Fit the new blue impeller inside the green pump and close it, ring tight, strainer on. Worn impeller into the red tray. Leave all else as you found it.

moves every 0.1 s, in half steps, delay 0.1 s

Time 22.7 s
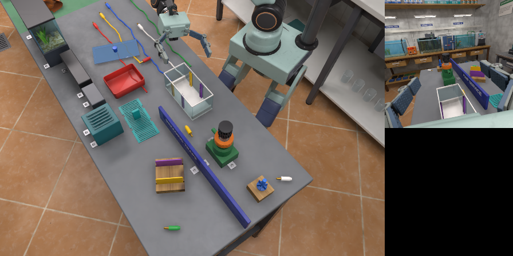C560 R491689425534507406408480465138e516611492

hold
R494490499504502500500
R487474499511502500500
R479462497519504502500
R469458497528508501486
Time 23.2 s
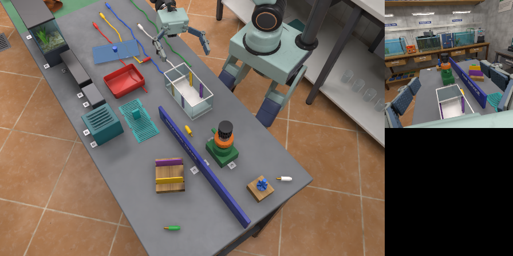C560 R488684425532515407408483465138e522607489

R462456496532508501500
R460456496532508501473
R459460495532510501500
R459460495532510501471
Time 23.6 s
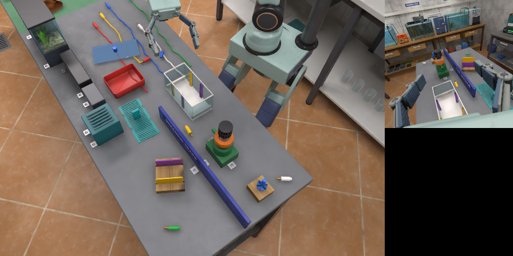C560 R480675424526538411406491468107e535602483

R460460497533508504500
R458462497533508504480
R458462497532510501500
R456462496532510501489
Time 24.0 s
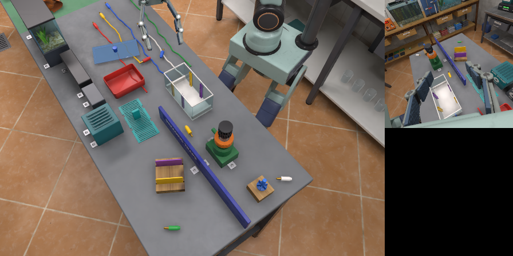C560 R471666423521559422404497472074e541600480

R460466496526508501500
R467472496517506501500
R477482498508504501500
R492492499504500502500
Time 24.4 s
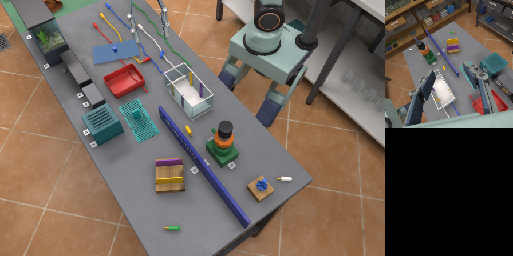C560 R464660423517571431403500476073e539600479

hold
R500500500
hold
B495498504
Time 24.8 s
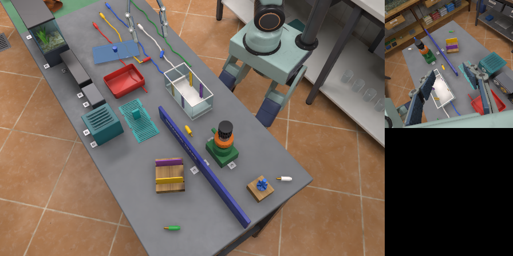C560 R464660423517571432403500476073e538600479

B483493514
B469487525
B459483532
B458483533
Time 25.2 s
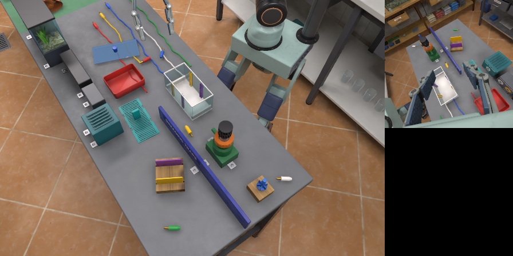C560 R472660428521571433405500469073e542600489

B465486528
B478492518
hold
hold
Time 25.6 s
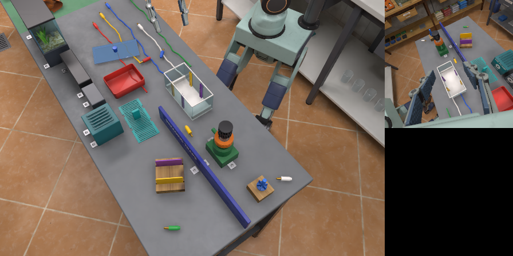C560 R479660434525571434407500464073e546600498

hold
hold
hold
hold
R508498486
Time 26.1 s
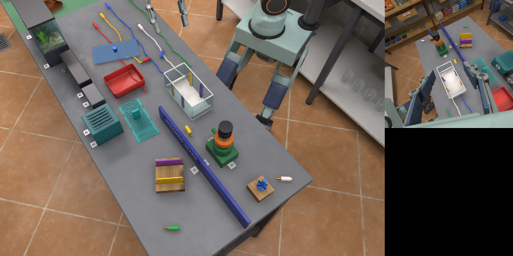C560 R479660433525571434407500464073e546600498

R519498471500502500500
R534508447500506500500
R546518431500510500500
R554528419500510500500
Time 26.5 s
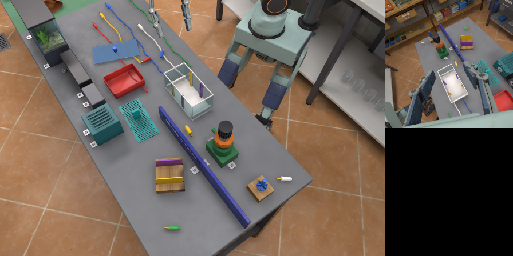C560 R484661425523571433406500467073e552599496

R555534415500512500500
R555536415500514500500
R554536417500512500500
R555538415499512502500
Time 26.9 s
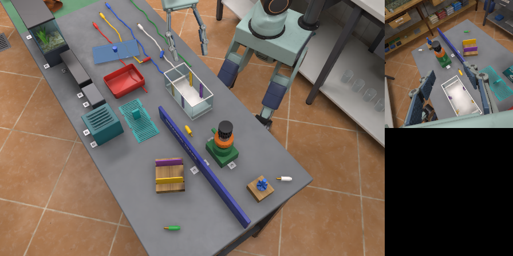C560 R496668406517571432403500476073e558598495

R553540416499514502500
R554538417500514500500
R554538419500512500500
R554540417500512500500
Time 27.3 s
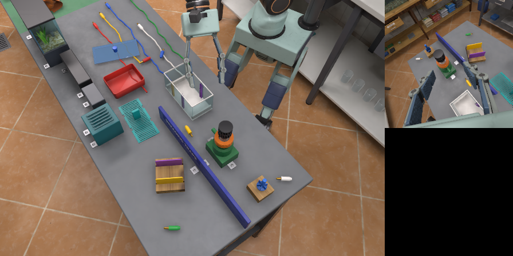C560 R507677388511571430401500485073e560598493

R550538422499512502500
R538530438499508502500
R528522458498504499500
R513510480498502499500
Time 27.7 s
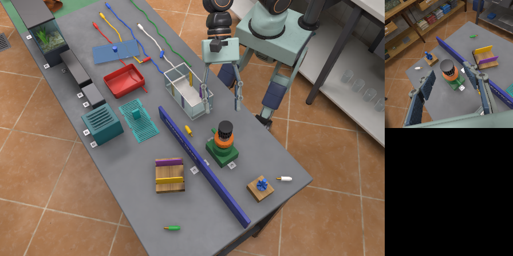C560 R517684373506571430400500492073e557599489

R503502493
hold
hold
hold
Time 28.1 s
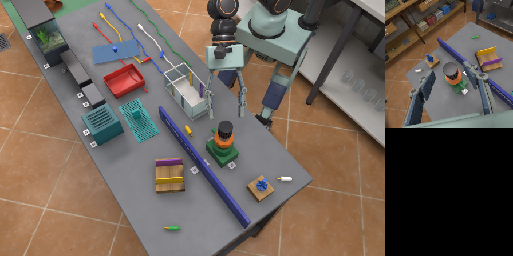C560 R518685371506571429400500492073e556599488

hold
R500518491
R499538482500500500492
R499546478
R501542478500500500486
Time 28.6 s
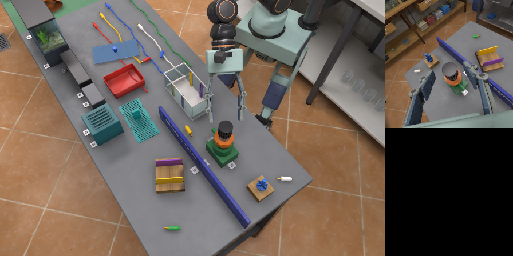C560 R518690369506571429400500492070e551600485

R503538479e464512482
R501532483e469510486
R500518491e484506493
Re495502498
